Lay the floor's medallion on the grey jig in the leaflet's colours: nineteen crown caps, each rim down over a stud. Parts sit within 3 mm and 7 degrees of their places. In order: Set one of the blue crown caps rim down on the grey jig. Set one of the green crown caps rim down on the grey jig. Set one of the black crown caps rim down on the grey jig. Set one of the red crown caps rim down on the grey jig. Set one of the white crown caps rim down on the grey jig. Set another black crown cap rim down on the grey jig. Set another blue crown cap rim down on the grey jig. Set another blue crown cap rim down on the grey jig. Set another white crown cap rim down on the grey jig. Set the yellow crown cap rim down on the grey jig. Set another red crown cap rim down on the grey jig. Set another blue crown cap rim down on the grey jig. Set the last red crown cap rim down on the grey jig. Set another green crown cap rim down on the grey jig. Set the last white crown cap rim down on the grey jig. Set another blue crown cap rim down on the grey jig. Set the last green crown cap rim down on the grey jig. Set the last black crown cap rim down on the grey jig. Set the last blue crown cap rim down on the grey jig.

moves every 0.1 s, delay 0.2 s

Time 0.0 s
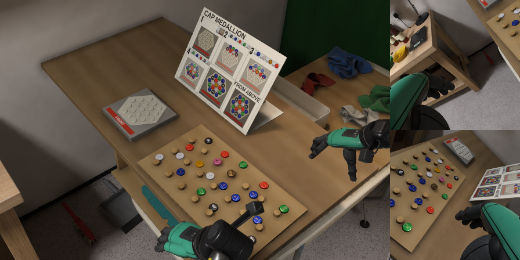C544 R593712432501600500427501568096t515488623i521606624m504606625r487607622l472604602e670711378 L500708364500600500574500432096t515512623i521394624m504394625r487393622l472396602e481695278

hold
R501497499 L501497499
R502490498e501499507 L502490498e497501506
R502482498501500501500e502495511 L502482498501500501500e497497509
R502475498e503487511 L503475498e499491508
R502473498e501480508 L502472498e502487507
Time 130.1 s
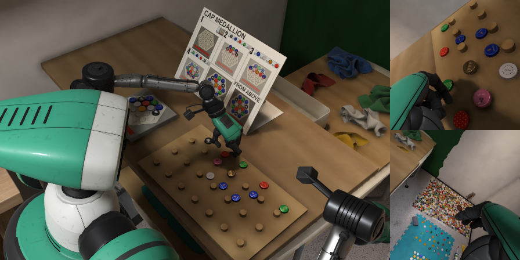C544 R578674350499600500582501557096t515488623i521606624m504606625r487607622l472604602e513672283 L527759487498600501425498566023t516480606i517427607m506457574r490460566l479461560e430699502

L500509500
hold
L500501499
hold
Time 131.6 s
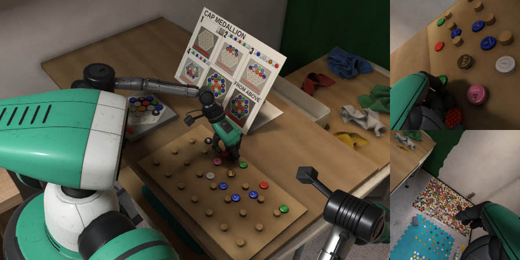C544 R578674350499600500582501557096t515488623i521606624m504606625r487607622l472604602e513672282 L527764487498600502425497566013t517474607i517435608m506457574r490460566l479461560e430700502

Li500502498r500500497l501500497
L500499501t500496499i500504499m500500497r500500497l501500497
L500497500t500497499m500500497r500500497l501500497
L500492500m500500497
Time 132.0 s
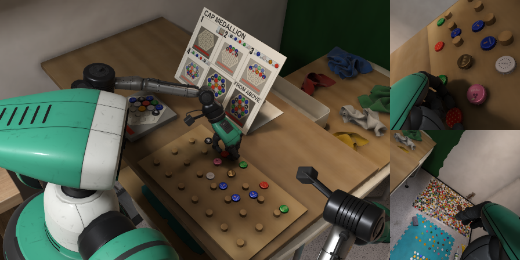C544 R578674350499600500582501557096t515488623i521606624m504606625r487607622l472604602e513672282 L527764487498600502425497566013t518474607i518435608m506456572r490460564l479461558e430700502

L500485500m500500497r500499498l500499498
L497484503
L491489508
L483495516i501505498m500499499r500499499l500499499
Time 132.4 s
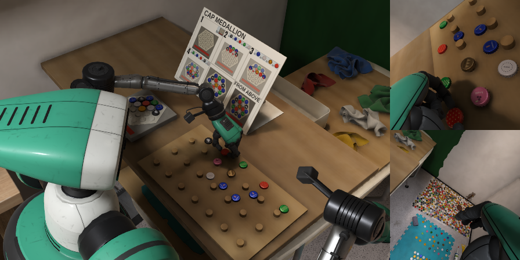C544 R578674351499600500582501557096t515488623i521606624m504606625r487607622l472604602e513672282 L527762487498600502425497566012t518473607i517435608m506456568r490460561l479460555e430699502

L475499525
L467500532e471499505
L463500536e469498504
L459499535e466499502
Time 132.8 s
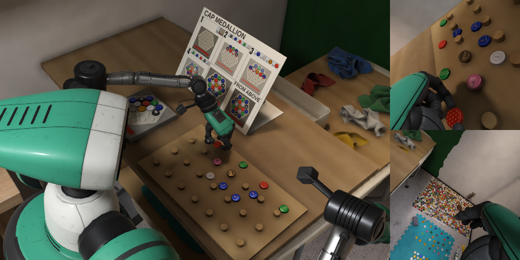C544 R578674350499600500582501557096t515488623i521606624m504606625r487607622l472604602e513672282 L519759494498600502425497566013t518473607i518435609m506456567r490459560l478459554e424699504

L456499532e463499500
L453499528e464498499
L452498527
L453496526
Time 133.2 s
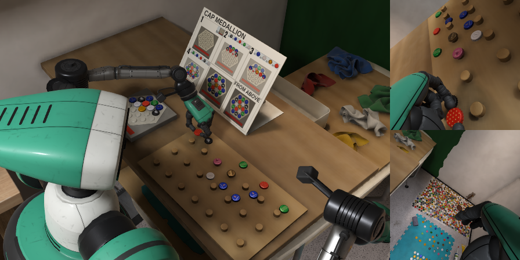C544 R578674351499600500582501557096t515488623i521606624m504606625r487607622l472604602e513672282 L502759508498600502425497566013t518473607i518435609m506455567r490459559l478459554e409698505

L452496526
L452497526
L452498526
L454499525
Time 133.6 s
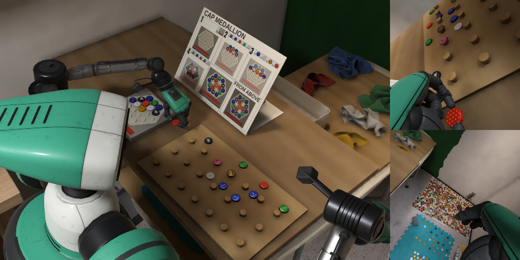C544 R578674351499600500582501557096t515488623i521606624m504606625r487607622l472604602e513672283 L483757519498600502425497566013t518473607i518435609m506455567r490459559l478459554e395698503

L457500524
L464501520
L474501514
L484501509
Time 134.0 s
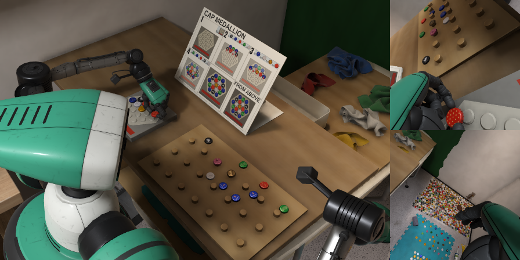C544 R578674350499600500582501557096t515488623i521606624m504606625r487607622l472604602e513672283 L464757529498600502425497566013t518473607i518435609m506455567r490459559l478459554e384697499

hold
hold
hold
hold
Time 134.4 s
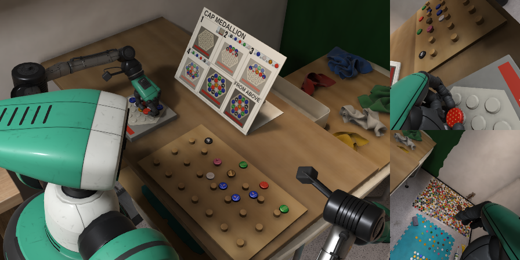C544 R578674351499600500582501557096t515488623i521606624m504606625r487607622l472604602e513672283 L458757532498600502425497566013t518473607i518435609m506455567r490459559l478459554e380697498

L500503499
L499506499
hold
hold
hold
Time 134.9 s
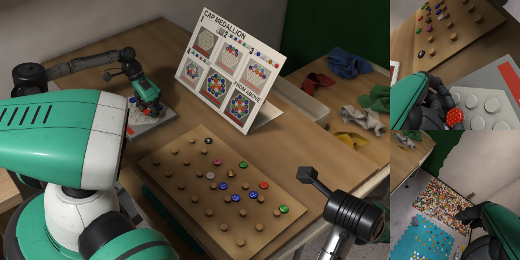C544 R578674350499600500582501557096t515488623i521606624m504606625r487607622l472604602e513672283 L458759532498600502425497566013t518473607i518435609m506455567r490459559l478459554e381697498

Lt500499499i500502499
Lt500500499i500501500
L500499500t500501500i500499500
L500498500t500502500i500498500
L500495500t499504500i499495499m500500502r500500501l500501501
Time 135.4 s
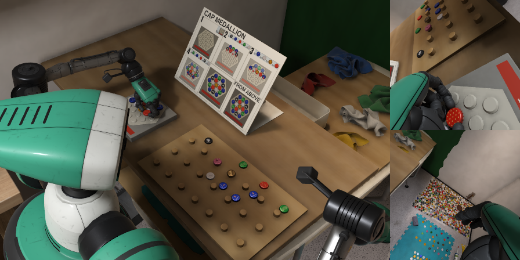C544 R578674350499600500582501557096t515488623i521606624m504606625r487607622l472604602e513672283 L458759532498600502425497566013t518473607i517435609m506455567r490459559l478459554e381697498

L501493499t499507501i499492499m500501504r500501503
L504494495t499504500m500501505r500501505l500500502
L508497490m500501504l500500502
L515499482m500500503
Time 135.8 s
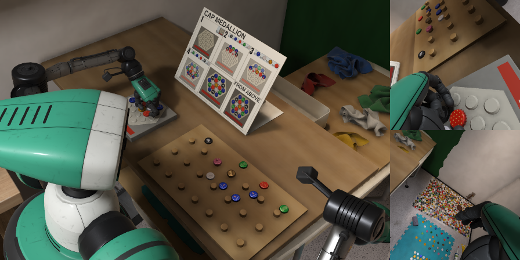C544 R578674351499600500582501557096t515488623i521606624m504606625r487607622l472604602e513672283 L458758532498600502425497566018t517476607i517431608m506456568r490459560l478459554e380697498

L522500474499499500500r500500502l500500502
L528500466
L531500462500498499500m500500501
L533499461l501501502
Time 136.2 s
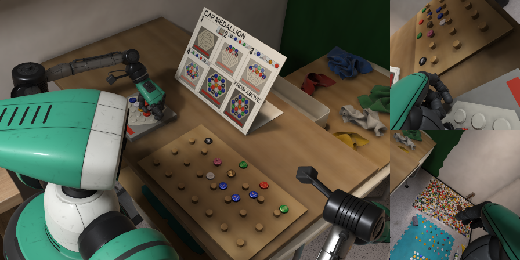C544 R578674351499600500582501557096t515488623i521606624m504606625r487607622l472604602e513672283 L463757526498600502425497566023t517480607i516426608m506457573r490460565l478460556e381697498

L533499461500498500500e511499505
L533500460e515499506
L533499461500499500500e519498507
L532500460500499499500
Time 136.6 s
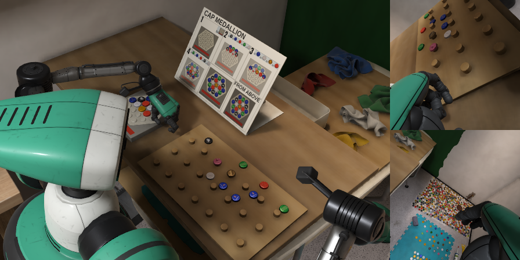C544 R578674350499600500582501557096t515488623i521606624m504606625r487607622l472604602e513672283 L476757511498600502423497564023t517480607i516426608m506457574r490460566l479460559e384697500

L533499461500498499500
L533500460
L533499461500498500500
L533500461
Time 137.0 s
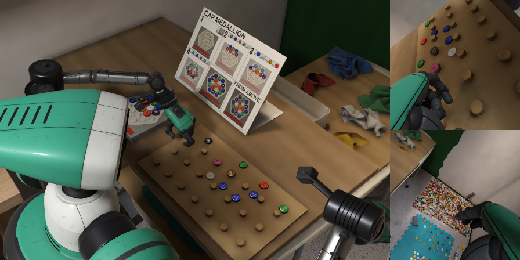C544 R578674351499600500582501557096t515488623i521606624m504606625r487607622l472604602e513672283 L491757493498600502422497562023t517480607i516426608m506457574r490460566l479461559e393697502

L533499461500498499500e534498504
L533500460e537498502
L532499460500498499500e538497500
L532500460e540498498
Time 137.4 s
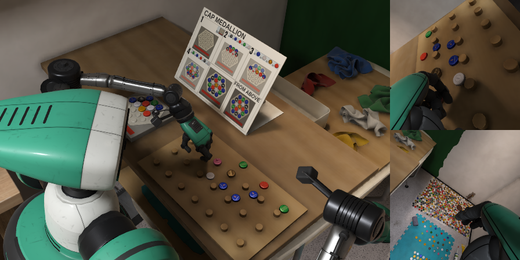C544 R578674351500600500582501557096t515488623i521606624m504606625r487607622l472604602e513672283 L503757479497600502421497561023t517479607i516426608m506457574r490460566l479461559e406698505

L533500461500498500500e542498496
L533500461e543499493
L532499462500499499500e542498490
L529499465500499499500
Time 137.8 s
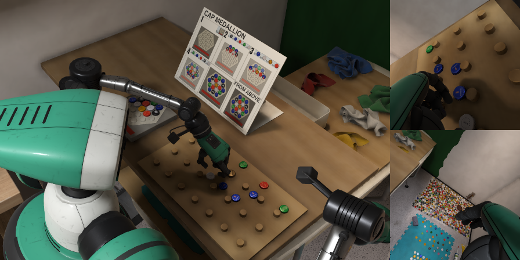C544 R578674350500600500582501557096t515488623i521606624m504606625r487607622l472604602e513672283 L518757461497600502419497558023t517479607i516426608m506457574r490460566l479461559e423697504

L525500469
L519505477500499499500
L513509485500499499500
L506508493
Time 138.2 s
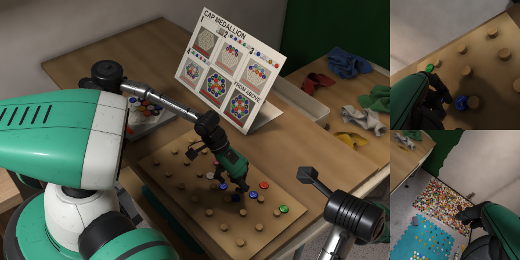C544 R578674350499600500582501557096t515488623i521606624m504606625r487607622l472604602e513672283 L530757447497600502418497557023t517479607i516426608m506457574r490460566l479461559e439696499

hold
hold
hold
hold
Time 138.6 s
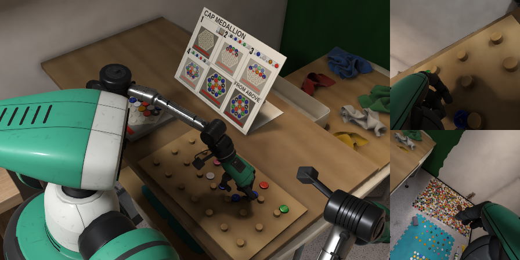C544 R578674351499600500582501557096t515488623i521606624m504606625r487607622l472604602e513672282 L533760443498600502418497557023t517479607i516426608m506457574r490460566l479461559e443698497

L500501499
L499503498
L499508498
L500512500
L500512500
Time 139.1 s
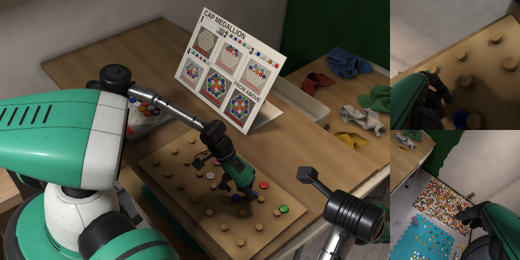C544 R578674350499600500582501557096t515488623i521606624m504606625r487607622l472604602e513672282 L533760442498600502418498557023t517479607i516426608m506457574r490460566l479461559e443698497

L500508500
L500504500
hold
Li500500501
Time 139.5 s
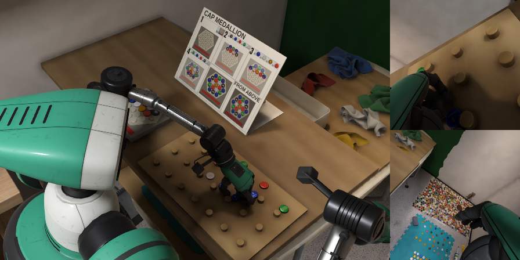C544 R578674351499600500582501557096t515488623i521606624m504606625r487607622l472604602e513672282 L533764442498600502418498557023t517479607i516426607m506457574r490460566l479461559e444700497

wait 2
Lt500495500i500504501
hold
Lt501496500i501505501
Lt501498500i501505500
Li500505500
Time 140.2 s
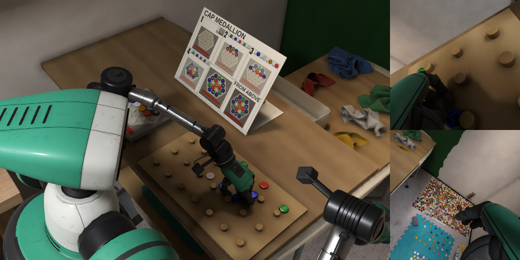C544 R578674350499600500582501557096t515488623i521606624m504606625r487607622l472604602e513672282 L533764442499600501418498557018t517476607i517429607m506457574r490460566l479461559e444700497

Lt500498500i500505501
Lt500497500i500504501
Lt500500499i500501500
Lt500498498i500502498m500500497r500500498l500500498
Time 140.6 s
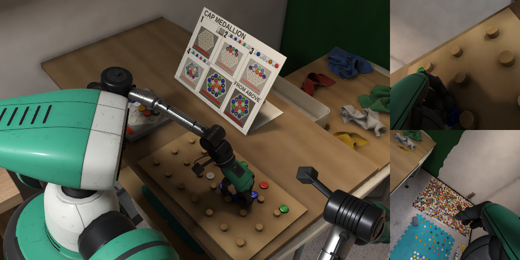C544 R578674350499600500582501557096t515488623i521606624m504606625r487607622l472604602e513672282 L533764442498600501418498557013t517474607i517435607m506457574r490460566l479461559e444700497

Lr500500497
L499499500t500496499i500503499m500500497l500500497
L500497500t500497499m500500497r500500497
L500492500m500500497r500500497l500500498e501493500
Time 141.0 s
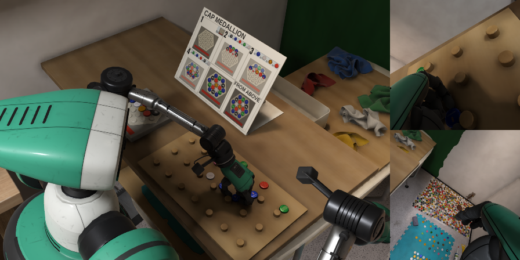C544 R578674350499600500582501557096t515488623i521606624m504606625r487607622l472604602e513672282 L533765442498600502418498557013t517474606i518435607m507457572r490460565l479460558e444700497

L500485500i501505499m500500497l500499498
L498484504
L496489511m500499498r499499498l500499498
L490495521
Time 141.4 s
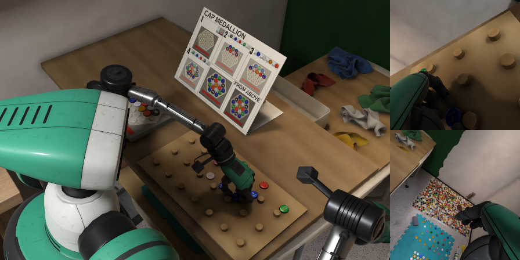C544 R578674351499600500582501557096t515488623i521606624m504606625r487607622l472604602e513672283 L533763442498600502418498557013t517473607i517434608m507456569r491460561l479460555e444698497

L483499532
L475500540
L468500544e458499512
L464499544e454498510
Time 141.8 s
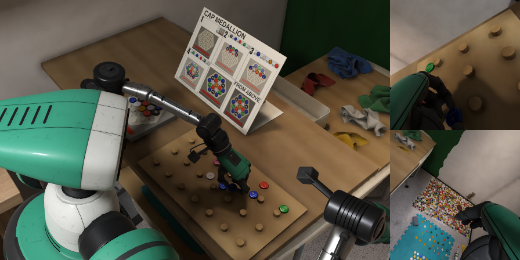C544 R578674350499600500582501557096t515488623i521606624m504606625r487607622l472604602e513672282 L530759450498600502418498557013t517473607i518435608m507456566r490459559l478459553e437698500

L463499543e453499507
L462500543e454501504
L462500543e456501501
L462500543e458500498
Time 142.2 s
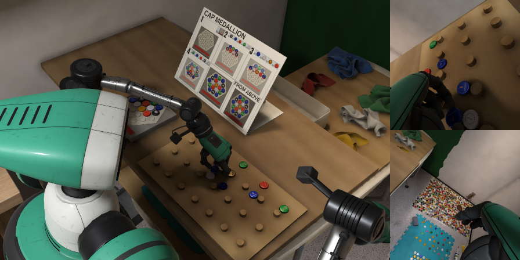C544 R578674351499600500582501557096t515488623i521606624m504606625r487607622l472604602e513672282 L516759468499600502418498557013t517473607i518435608m507455566r490459559l478459553e418698504

L463500543
L462500543
L462500543
L462499543
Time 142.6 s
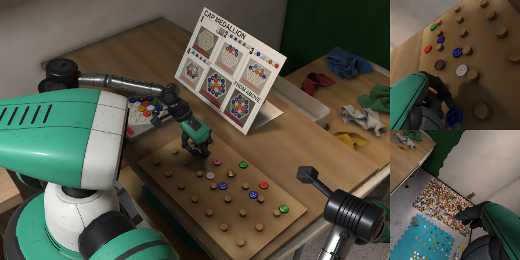C544 R578674351499600500582501557096t515488623i521606624m504606625r487607622l472604602e513672282 L502759483499600502418498557013t517473607i518435608m507455566r490459559l478459553e401698504

L462498543
L462497542
L462496542
L463496540
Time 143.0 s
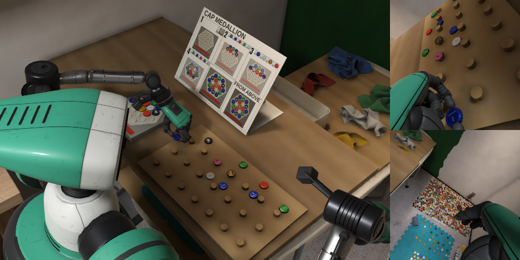C544 R578674351499600500582501557096t515488623i521606624m504606625r487607622l472604602e513672282 L485758503498600502418498557013t517473607i518435608m507455566r490459559l478459553e387697501

L465498538
L471500532
L479502523
L488502513
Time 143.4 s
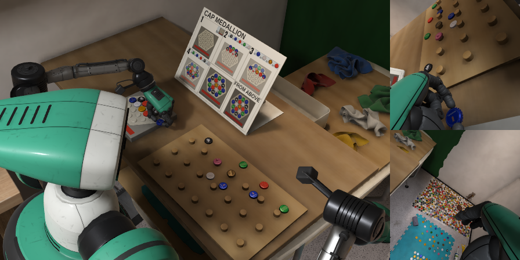C544 R578674350499600500582501557096t515488623i521606624m504606625r487607622l472604602e513672282 L470757519498600502418497557013t517473607i518435608m507455566r490459559l478459553e380697498

L495501506
hold
hold
hold
